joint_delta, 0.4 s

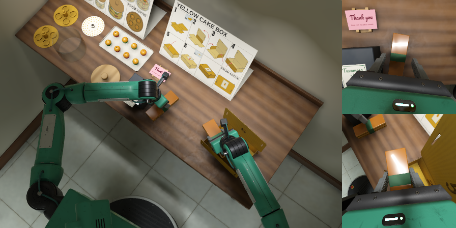R joints 96 54 -95 108 -84 55 -5, 618 -176 125, 28 47 -84, 85 -53 -1, 55. L joints 84 33 -81 95 -105 84 42, 661 113 83, 24 -9 -97, -34 -94 0, 70. Torso joints 568. Base. Camera 201 -279 1670, 25 19 -95, 49 -87 -5

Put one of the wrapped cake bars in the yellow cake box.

R468550541444630568214495 B500500500
